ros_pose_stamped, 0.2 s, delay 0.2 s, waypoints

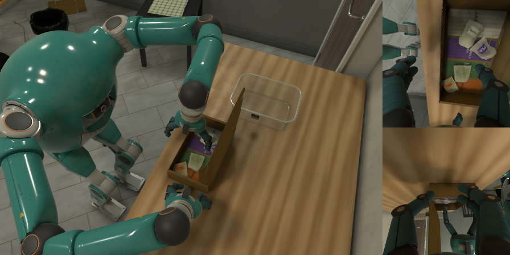R 571 -127 55, -16 61 -78, -98 -22 3, 44, tips 0 -31 145, 12 29 147, -12 30 146. L 480 30 61, -10 7 -99, 99 8 -9, 115, tips 0 67 146, 12 -65 147, -12 -65 147. Base. Camera 717 -402 818, -27 51 -82, 88 47 1
right_pose: {position: {x: 0.5709, y: -0.1265, z: 0.0552}, orientation: {x: -0.732, y: 0.594, z: 0.268, w: 0.199}}
right_gripper: {position: 0.0440}
right_thumb: {thumb_x: 0.0000, thumb_y: -0.0314, thumb_z: 0.1453}
right_index: {index_x: 0.0115, index_y: 0.0295, index_z: 0.1467}
right_middle: {middle_x: -0.0115, middle_y: 0.0299, middle_z: 0.1465}
left_pose: {position: {x: 0.4802, y: 0.0296, z: 0.0612}, orientation: {x: -0.677, y: -0.733, z: 0.009, w: 0.059}}
left_gripper: {position: 0.1148}
left_thumb: {thumb_x: 0.0000, thumb_y: 0.0666, thumb_z: 0.1460}
left_index: {index_x: 0.0115, index_y: -0.0655, index_z: 0.1466}
left_middle: {middle_x: -0.0115, middle_y: -0.0651, middle_z: 0.1466}
base: {forward: 0.0000, left: 0.0000, turn_left: 0.000}

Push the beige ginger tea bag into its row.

right_pose: {position: {x: 0.5883, y: -0.1222, z: 0.0684}, orientation: {x: -0.743, y: 0.582, z: 0.270, w: 0.193}}
right_thumb: {thumb_x: 0.0000, thumb_y: -0.0315, thumb_z: 0.1452}
right_index: {index_x: 0.0115, index_y: 0.0292, index_z: 0.1467}
right_middle: {middle_x: -0.0115, middle_y: 0.0300, middle_z: 0.1464}
left_pose: {position: {x: 0.4650, y: 0.0002, z: 0.0642}, orientation: {x: -0.680, y: -0.731, z: 0.038, w: 0.051}}
left_gripper: {position: 0.1149}
left_thumb: {thumb_x: 0.0000, thumb_y: 0.0658, thumb_z: 0.1456}
left_index: {index_x: 0.0115, index_y: -0.0643, index_z: 0.1466}
left_middle: {middle_x: -0.0115, middle_y: -0.0645, middle_z: 0.1466}
base: {forward: 0.0002, left: 0.0002, turn_left: -0.001}
